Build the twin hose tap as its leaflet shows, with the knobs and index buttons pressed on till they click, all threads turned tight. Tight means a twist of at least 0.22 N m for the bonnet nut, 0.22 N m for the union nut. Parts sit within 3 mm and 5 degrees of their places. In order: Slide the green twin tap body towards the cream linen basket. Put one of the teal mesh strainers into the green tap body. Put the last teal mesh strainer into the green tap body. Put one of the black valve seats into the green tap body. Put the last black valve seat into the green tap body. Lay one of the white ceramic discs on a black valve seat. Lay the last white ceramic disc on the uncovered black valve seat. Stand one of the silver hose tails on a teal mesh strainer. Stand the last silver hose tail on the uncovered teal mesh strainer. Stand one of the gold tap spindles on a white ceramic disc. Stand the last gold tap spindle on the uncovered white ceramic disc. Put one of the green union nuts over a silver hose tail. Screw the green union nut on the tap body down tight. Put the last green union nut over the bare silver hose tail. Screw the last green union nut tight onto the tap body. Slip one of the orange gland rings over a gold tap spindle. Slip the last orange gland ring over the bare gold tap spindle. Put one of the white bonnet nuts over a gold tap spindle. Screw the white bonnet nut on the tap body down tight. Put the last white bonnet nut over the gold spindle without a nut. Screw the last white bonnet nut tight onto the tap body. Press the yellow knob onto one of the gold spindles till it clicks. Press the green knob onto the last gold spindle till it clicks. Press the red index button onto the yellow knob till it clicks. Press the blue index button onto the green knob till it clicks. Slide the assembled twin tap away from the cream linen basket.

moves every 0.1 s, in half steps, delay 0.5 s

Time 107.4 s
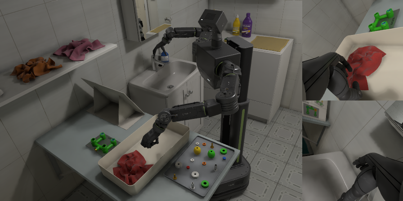C533 R498699731500600500401500517081t513490603i518589604m503590605r489590602l476588586e594667739 L480721490500600500594500533015t514480591i514441592m505463562r492466556l482467550e575662492

hold
hold
hold
L521508504500502500500
L531528503500504500500
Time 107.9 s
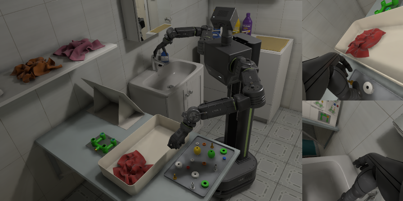C533 R500699727500600499400500506081t513490603i518589604m503590605r489590602l476588586e593667745 L507720485500600500590500543015t514480591i514441592m505463562r492466556l482467550e601662497

L552550504500506500500
L569562506500508500500
L577568507501510502500
L575570506501510502500
L563566505501508502500
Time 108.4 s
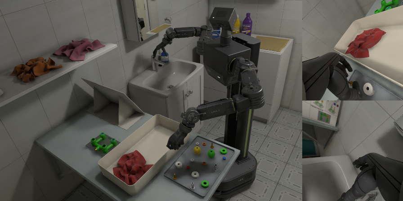C533 R499699727500600500400500507081t513490603i518589604m503590605r489590602l476588586e594667745 L507721485500600500590500543015t514480591i514441592m505463562r492466556l482467550e602662497

L552560504500508500500
L537550504
L524540504500504500500
L513524503
L507512502
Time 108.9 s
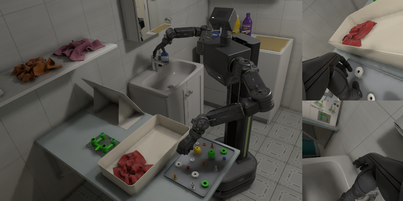C533 R499699726500600500400500507081t513490603i518589604m503590605r489590602l476588586e594667745 L520733485500600500593500537015t514480591i514441592m505463562r492466556l482467550e613666495

hold
hold
hold
L499508498
L496518495
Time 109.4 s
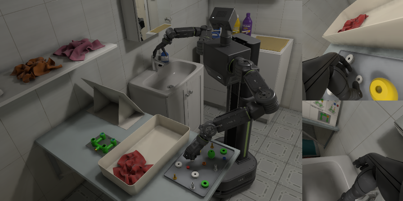C533 R499699726500600500400500507081t513490603i518589604m503590605r489590602l476588586e594667745 L527744486500600500594500534015t514480591i514441592m505463562r492466556l482467550e618669495

L497524497
L499524498
L500518500
L501512502
hold
L503502500
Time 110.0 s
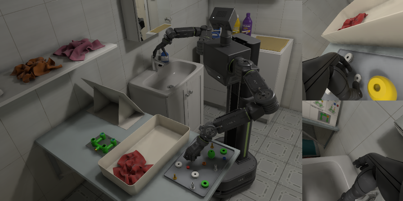C533 R499699726500600500400500507081t513490603i518589604m503590605r489590602l476588586e594667745 L527746486500600500594500534015t514480591i514441592m505463562r492466556l482467550e617670495

hold
hold
hold
Lt501495500i501505500
hold
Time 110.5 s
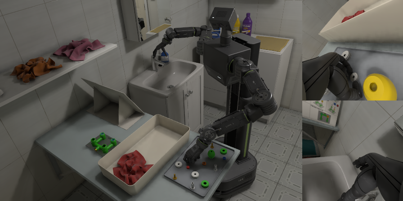C533 R499699726500600500400500507081t513490603i518589604m503590605r489590602l476588586e594667745 L527750486500600500594500534015t514480591i514441592m505463562r492466556l482467550e615671495

Li500505500
Lt500498500i500505500
Li500505500
Lt500501499i501502498r500500499
Lt500499499i501502498m500500498r500500497l500500498
Lt500498498m500500497
L501494502t500496499i500504500
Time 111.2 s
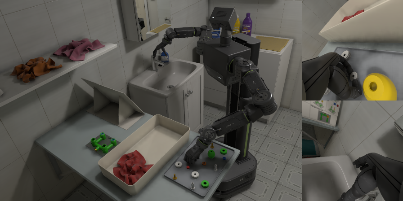C533 R499699726500600500400500507081t513490603i518589604m503590605r489590602l476588586e594667745 L527750486500600500594500534009t515476591i515446592m505463562r492466556l482467550e615671495

L501486502i500504499m500500497r500500498l500500498
L500474500r500500498e502488499
L497462500m500500497r500500498l500500498
L490450500500498500500r500499498l500499498
L483442501500494497500
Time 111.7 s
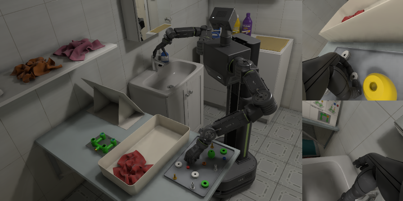C533 R499699726500600500400500507081t513490603i518589604m503590605r489590602l476588586e594667745 L527750486500600500594500534008t515476590i515448591m505463560r492466553l482467548e615671495

L470436501500492497500
L454430501500490497500
L439428501502488499500
L422428502500486497500
L408430500500484497500e412470512
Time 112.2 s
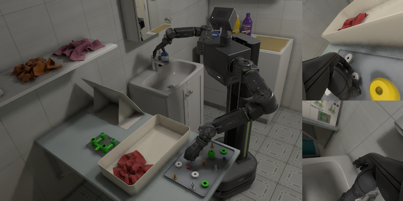C533 R499699726500600500400500507081t513490603i518589604m503590605r489590602l476588586e594667745 L526744485500600500594500534007t514476591i515449592m505463556r492466551l482466546e616669495

L396432502500484497500e393468520
L389438502500482497500
L386448502500482497500
L396468502502484499500
L419498501500488500500
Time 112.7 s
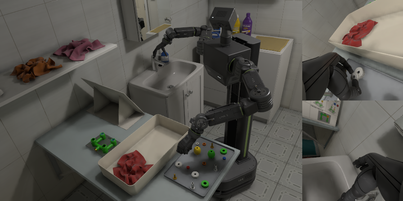C533 R499699726500600500400500507081t513490603i518589604m503590605r489590602l476588586e594667745 L516730485502600501591498541007t514476591i515449592m505463556r492465550l482466545e609665495

L447516502498492501500
hold
L492508499498498501500
hold
hold
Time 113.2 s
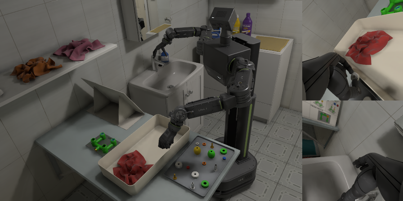C533 R499699726500600500400500507081t513490603i518589604m503590605r489590602l476588586e594667745 L493719486504600503585495552007t514476591i515449592m505463556r492465550l482466545e585661502

hold
B501500499
B507501492
B519503480
L499502498 B532504466
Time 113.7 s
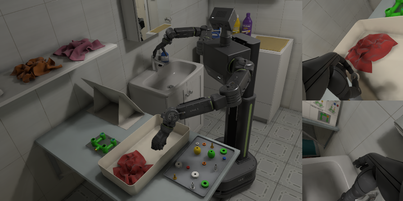C533 R499699726500600500400500507081t513490603i518589604m503590605r489590602l476588586e594667745 L486721486504600503583495555007t514476591i515449592m505463556r492465550l482466545e578662505

B542505454
B548506446
B551506444
B550506445
B544505451
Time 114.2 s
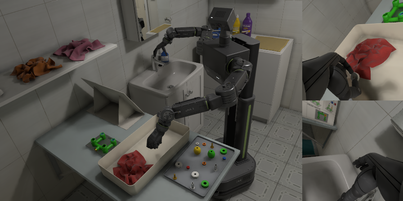C533 R500699729499600499401500511081t513490603i518589604m503590605r489590602l476588586e594667743 L477720489504600502586496552007t514476591i515449592m505463556r492465550l482466545e571663505

B535504461
B523503475
B510502489
hold
hold
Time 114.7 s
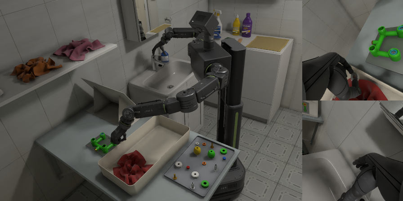C533 R496699737500600500405500530081t513490603i518589604m503590605r489590602l476588586e594667734 L427721506505600501594495534007t514476591i515449592m505463556r492465550l482466545e526663504

Lt501496498i501503499
hold
hold
hold
hold
